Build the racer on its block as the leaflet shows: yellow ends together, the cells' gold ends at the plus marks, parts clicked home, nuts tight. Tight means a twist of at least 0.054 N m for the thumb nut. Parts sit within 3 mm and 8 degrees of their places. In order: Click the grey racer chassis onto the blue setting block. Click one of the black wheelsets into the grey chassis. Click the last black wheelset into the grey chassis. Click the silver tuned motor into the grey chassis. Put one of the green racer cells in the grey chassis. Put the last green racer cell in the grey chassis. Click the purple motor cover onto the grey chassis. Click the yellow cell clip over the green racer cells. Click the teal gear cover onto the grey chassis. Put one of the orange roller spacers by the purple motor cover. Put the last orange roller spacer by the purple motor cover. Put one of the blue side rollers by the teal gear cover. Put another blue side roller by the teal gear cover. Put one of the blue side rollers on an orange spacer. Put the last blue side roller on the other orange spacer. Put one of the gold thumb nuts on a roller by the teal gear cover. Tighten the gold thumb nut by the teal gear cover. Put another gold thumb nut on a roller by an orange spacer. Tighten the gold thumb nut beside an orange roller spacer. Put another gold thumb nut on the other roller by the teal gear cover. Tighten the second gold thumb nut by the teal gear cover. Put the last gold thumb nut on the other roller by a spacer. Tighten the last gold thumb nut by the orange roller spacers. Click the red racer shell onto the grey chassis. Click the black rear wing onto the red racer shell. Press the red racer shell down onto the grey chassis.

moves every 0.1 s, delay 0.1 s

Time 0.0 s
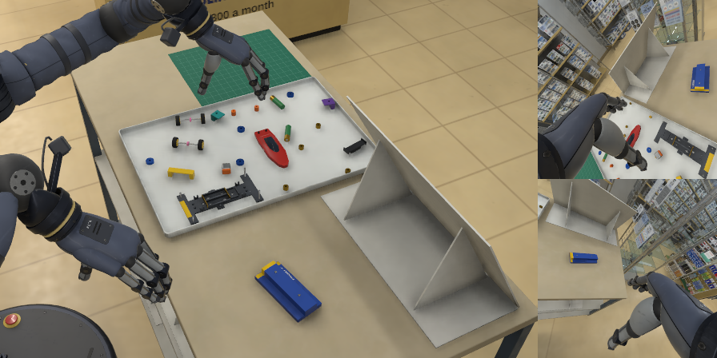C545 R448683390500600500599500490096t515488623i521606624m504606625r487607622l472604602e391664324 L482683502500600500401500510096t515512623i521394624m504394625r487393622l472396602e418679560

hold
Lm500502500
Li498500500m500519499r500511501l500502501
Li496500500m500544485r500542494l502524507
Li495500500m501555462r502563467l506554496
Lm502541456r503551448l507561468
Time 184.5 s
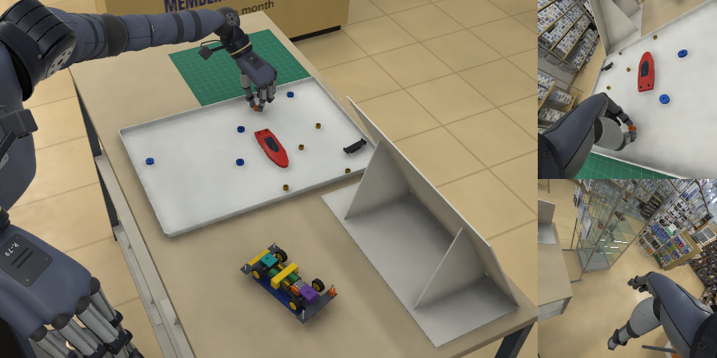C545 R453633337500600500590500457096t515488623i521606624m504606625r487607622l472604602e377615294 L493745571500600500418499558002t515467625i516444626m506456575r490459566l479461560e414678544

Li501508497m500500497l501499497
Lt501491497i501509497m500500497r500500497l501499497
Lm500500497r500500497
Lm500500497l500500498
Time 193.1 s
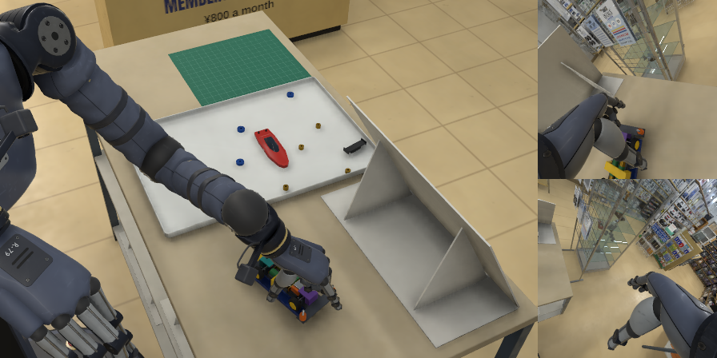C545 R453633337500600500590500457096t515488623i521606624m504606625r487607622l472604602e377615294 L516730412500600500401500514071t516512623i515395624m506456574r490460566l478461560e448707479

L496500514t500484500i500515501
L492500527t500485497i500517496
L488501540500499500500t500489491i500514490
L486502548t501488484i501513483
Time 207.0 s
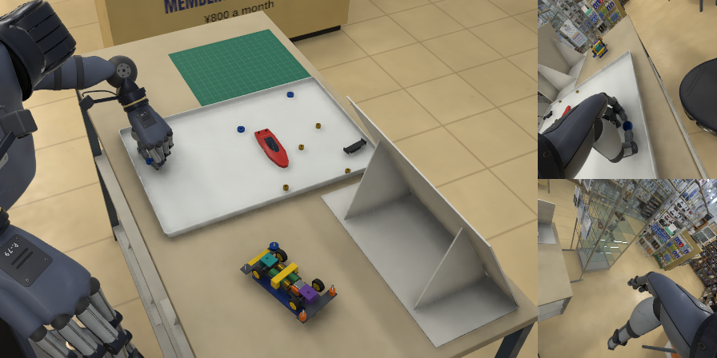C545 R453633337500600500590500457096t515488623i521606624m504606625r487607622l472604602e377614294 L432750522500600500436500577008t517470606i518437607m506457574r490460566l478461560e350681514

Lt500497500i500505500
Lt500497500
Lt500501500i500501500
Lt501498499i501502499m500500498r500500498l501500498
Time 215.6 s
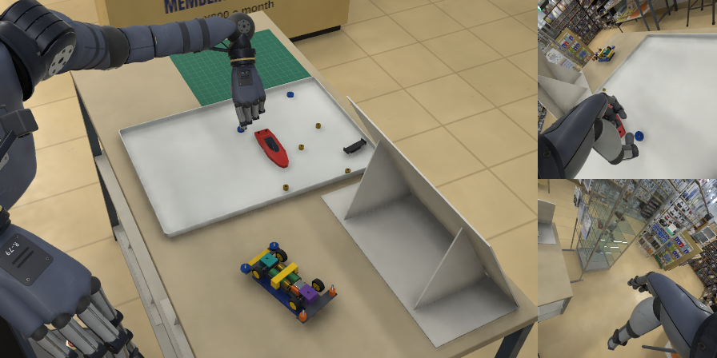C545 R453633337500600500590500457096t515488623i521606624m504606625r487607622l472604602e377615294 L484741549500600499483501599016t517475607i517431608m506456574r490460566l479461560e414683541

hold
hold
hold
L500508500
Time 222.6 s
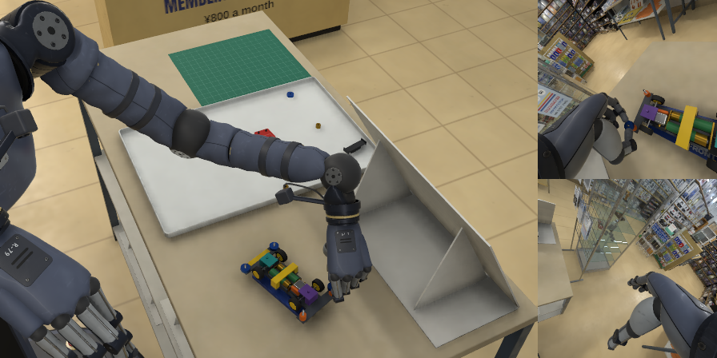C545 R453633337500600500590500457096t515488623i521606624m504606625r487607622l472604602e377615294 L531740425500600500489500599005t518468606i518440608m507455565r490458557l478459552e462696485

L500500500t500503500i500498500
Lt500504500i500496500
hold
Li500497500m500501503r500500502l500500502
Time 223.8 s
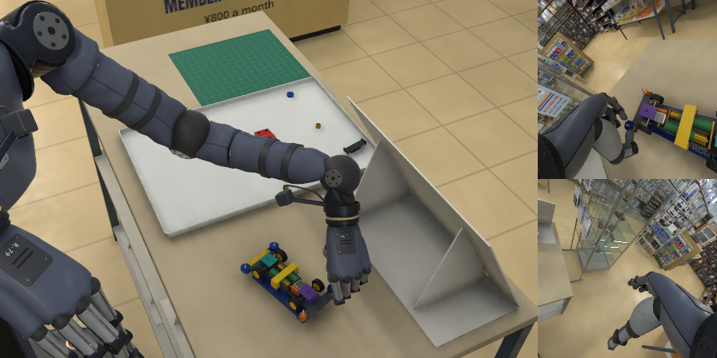C545 R453633337500600500590500457096t515488623i521606624m504606625r487607622l472604602e377615294 L531740425500600500489500599011t518472606i517434608m507456574r490459563l478461557e462696485

L499483506500498500500t499504500i500497500r500500502l500500502
L498484520500493500500
L496489536500488500500r500501501
L495494547500484500500l501500500e478508533
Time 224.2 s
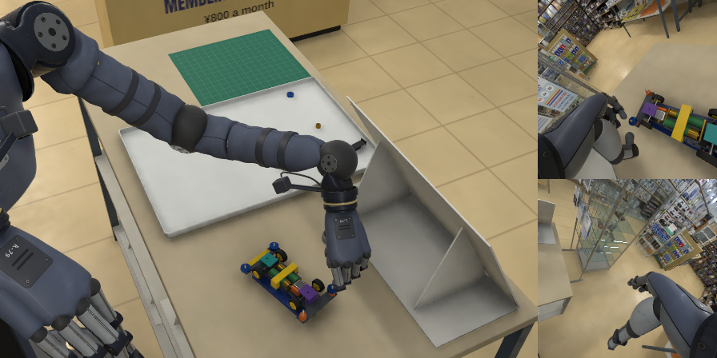C545 R453633336500600500590500457096t515488623i521606624m504606625r487607622l472604602e377615294 L530734434500600500480500598016t517475606i517431608m507456574r490459565l478461560e459697493

L495497552500483500500r500501501
L494499553500482501500
L494498553500482501500
L494498553500482500500
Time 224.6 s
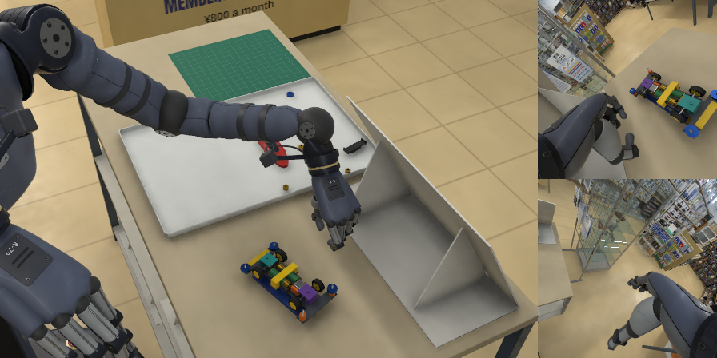C545 R453633337500600500591500457096t515488623i521606624m504606625r487607622l472604602e377615294 L528733454500600500457500590017t517475606i517431608m507456574r490460566l479461559e451699504

L495498553500483500500
L495499553500483500500
L495500553500482500500e475500520
L494501553501482500500e475500516
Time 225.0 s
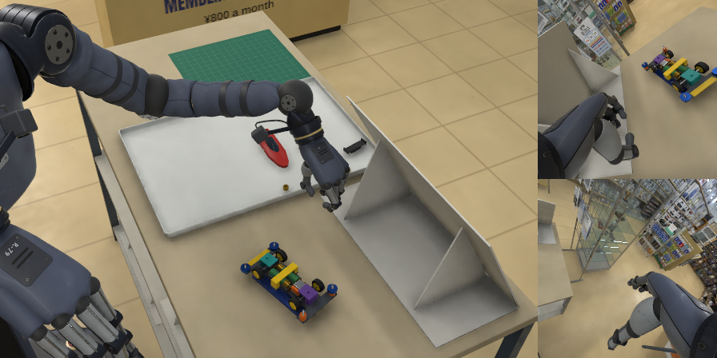C545 R453633337500600500590500457096t515488623i521606624m504606625r487607622l472604602e377615294 L526732480500600499433501574017t517475606i517431608m507456574r490460566l479461559e436698519

L494502553501482501500
L495502553500482500500
L495503553500482500500
L495504552501483500500
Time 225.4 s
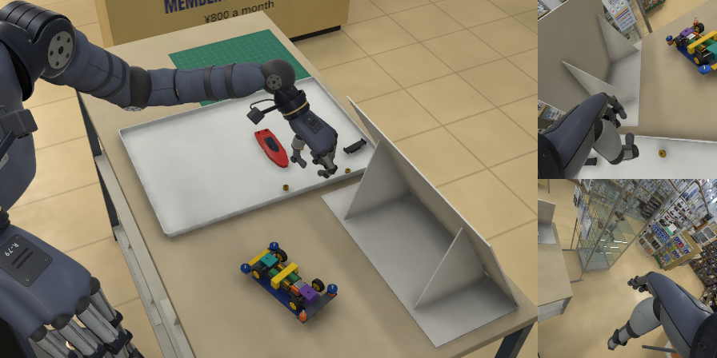C545 R453633337500600500590500457096t515488623i521606624m504606625r487607622l472604602e377615294 L523733503500600499415501553017t517475606i517431608m507456574r490460566l479461559e427697525

L495505552501483500500
L494505553501482500500
L494505553500482501500
L495505553500482501500
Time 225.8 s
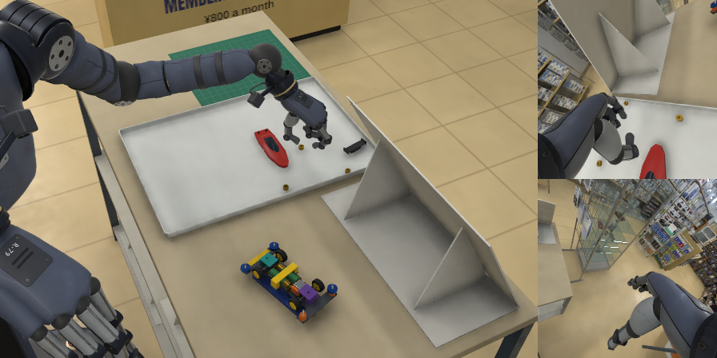C545 R453633337500600500590500457096t515488623i521606624m504606625r487607622l472604602e377615294 L521735526500600499404500529017t517475606i517431608m507456574r490460566l479461559e421696528

L495505553501482500500
L495506552501482500500
L494507552501482500500
L495506552501483500500
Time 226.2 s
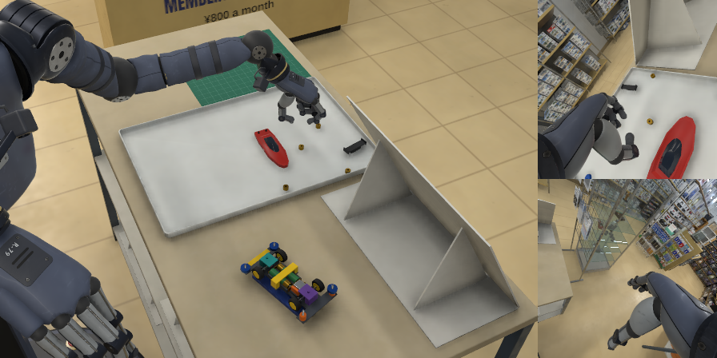C545 R453633337500600500590500457096t515488623i521606624m504606625r487607622l472604602e377615294 L519738549500600500400500502017t517475606i517431608m507456574r490460566l479461559e419695529

L495507552501483500500
L495507553501482500500
L494507552501482500500
L495506549501483500500
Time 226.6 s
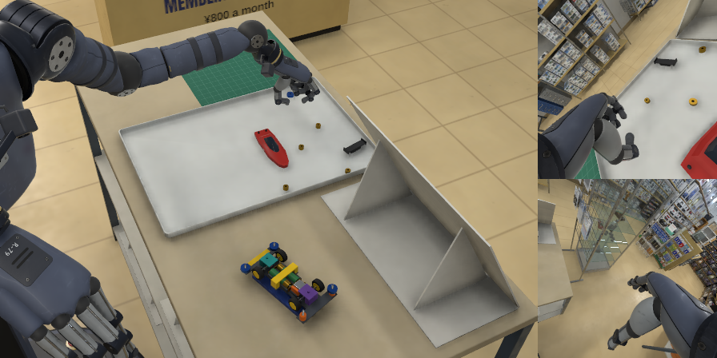C545 R453633337500600500590500457096t515488623i521606624m504606625r487607622l472604602e377615294 L516741571500600500403500476017t517475606i517431608m507456574r490460566l479461559e422692532

L496507543500485500500
L497505533501489500500
L498503523501492500500
L499501512
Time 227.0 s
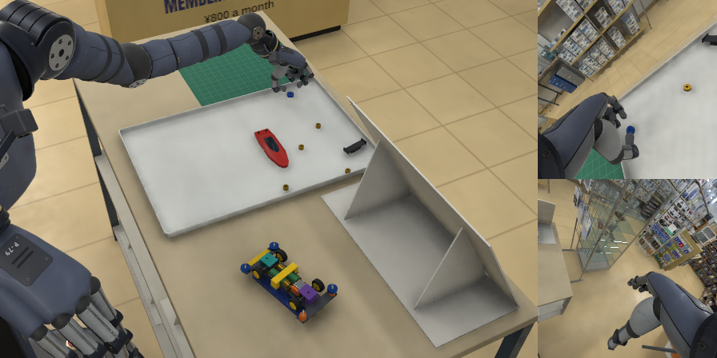C545 R453633337500600500590500457096t515488623i521606624m504606625r487607622l472604602e377615294 L515743586500600499409500459017t517475606i517431608m507456574r490460566l479461559e427689533

hold
hold
hold
L500508500
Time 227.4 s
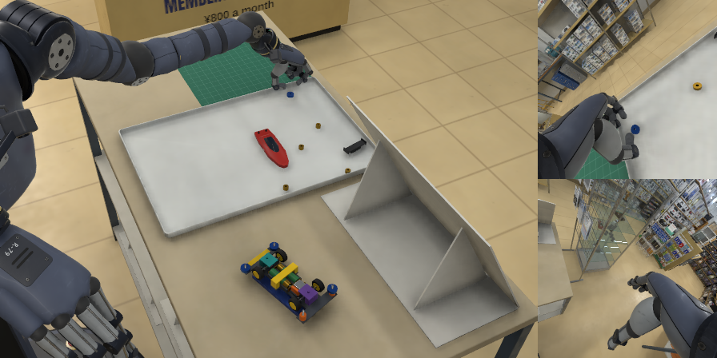C545 R453633337500600500590500457096t515488623i521606624m504606625r487607622l472604602e377615294 L515743587500600500409500458017t517475606i517431608m507456574r490460566l479461559e428688533

L500516500
L500518499
L500515499
L500509500
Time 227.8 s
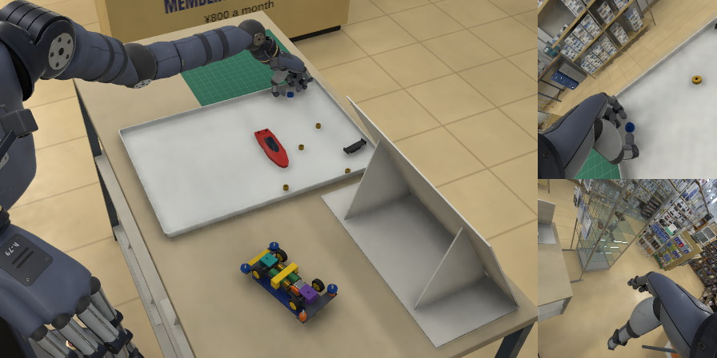C545 R453633337500600500590500457096t515488623i521606624m504606625r487607622l472604602e377615294 L515749587500600500409500458017t517475606i517431608m507456574r490460566l479461559e429689532

hold
hold
Lt500496500i500504500
Lt500495500i500505500
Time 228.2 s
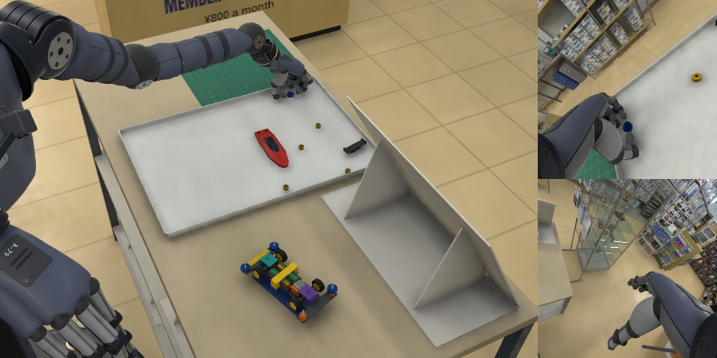C545 R453633337500600500590500457096t515488623i521606624m504606625r487607622l472604602e377615294 L515750587500600500409500458015t517475606i517432607m507456574r490460566l479461559e430689532

hold
Li500504501
Lt500498500i500504501
Lt501498500i501504501
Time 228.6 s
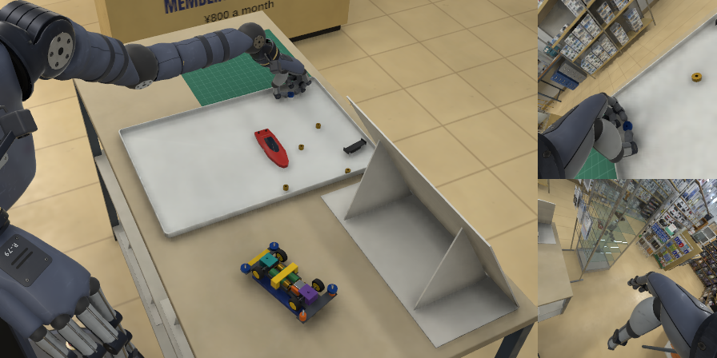C545 R453633337500600500590500457096t515488623i521606624m504606625r487607622l472604602e377615294 L515750587500600500409500458008t517470606i518438608m507456574r490460566l479461559e430689532

Lt501497500i501505500
Lt500500499i500501500
Lt500498499i500502499m500500499r500500498l500500499
Lt500497498i500503498m500500497r500500497l500500497
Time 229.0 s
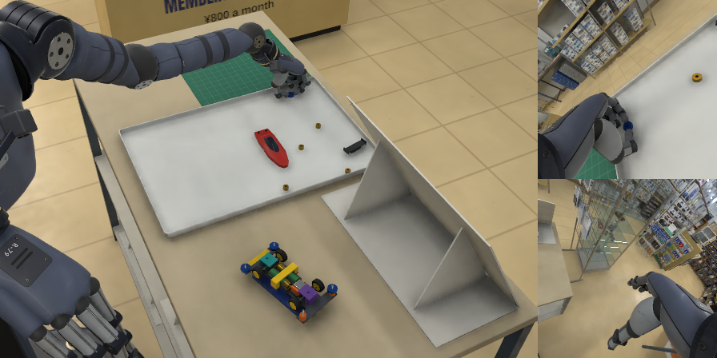C545 R453633337500600500590500457096t515488623i521606624m504606625r487607622l472604602e377615294 L515750587500600500409500458006t517470606i518440608m507456574r490460566l479461559e430689532

Lt500496499i500504499
Li501504499m500500497r500500497l501500497
Lm500500497r500500497
Lm500500497r500500497l500500498
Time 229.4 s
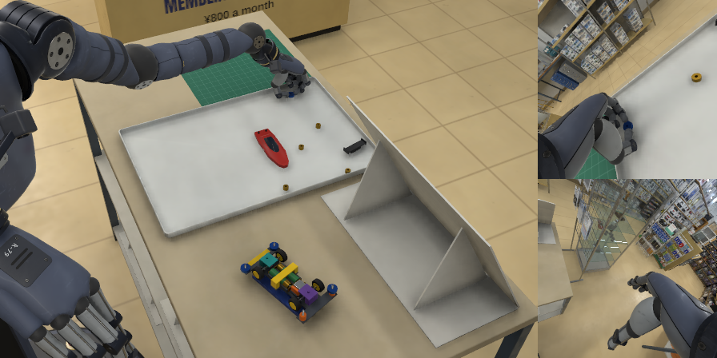C545 R453633337500600500590500457096t515488623i521606624m504606625r487607622l472604602e377615294 L515750587500600500409500458005t518468606i518440608m507456570r490460562l479461556e430689532

Lm500500497r500500497l500500498
L500501500
L500497500m500500497r500499498l500499498
L500491499
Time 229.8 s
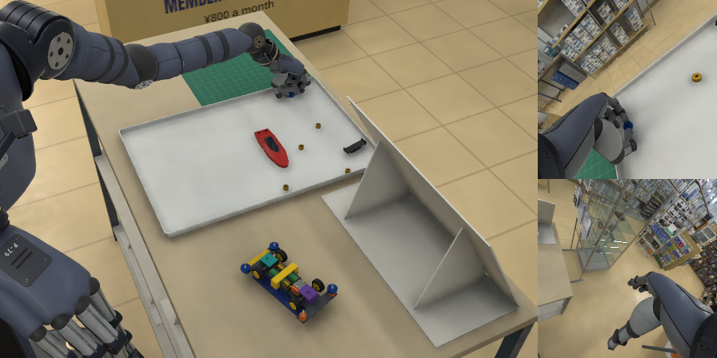C545 R453633337500600500590500457096t515488623i521606624m504606625r487607622l472604602e377615294 L515750587500600500409500458005t518468606i519440608m507456567r491460559l479460553e430689532

L500483494
L500479486500501500500m500499499r499499499l500499499
L500482470500503500500
L500488455500504500500
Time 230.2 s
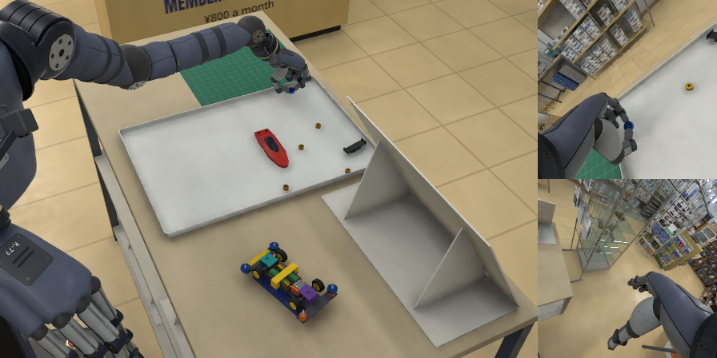C545 R453633337500600500590500457096t515488623i521606624m504606625r487607622l472604602e377614294 L515742581500600500408500460005t518468607i519440608m507455564r490459558l478459552e424691532

L501492447500505500500
L501492445499505500500
L501492444499505500500
L501493444499506500500e491515485
